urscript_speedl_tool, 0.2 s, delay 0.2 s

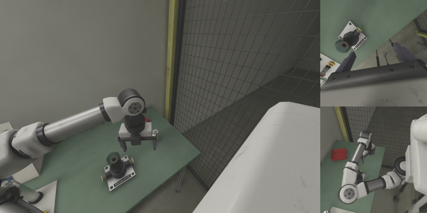R -84 394 261, 0 100 0, 100 0 6, 110. Base. Camera 1394, 0 58 81, 100 0 0

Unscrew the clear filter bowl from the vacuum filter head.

speedl(in_tool([-0.019, -0.208, 0.050, 0.02, -0.01, 0.43]), a=5)
rq_move(0)
set_base([0.000, 0.000, 0.00])
